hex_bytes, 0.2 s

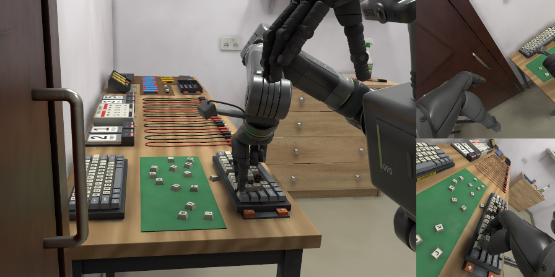R 79 336 828, 0 100 0, -12 0 99, 2, tips 16 33 125, 16 57 126, 7 44 68, -10 41 60, -21 40 54. L 133 67 522, 0 100 0, 99 0 16, 96, tips 15 12 123, 21 -106 124, 4 -106 125, -13 -107 122, -28 -104 102. Base. Camera 387, 1 29 96, 100 -4 0

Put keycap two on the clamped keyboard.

7FA80A8017FA7FD7C0FFF800800800800800800800800800800800800800800800800800800800800800000800800800800800800800800800800800800800800800800800800
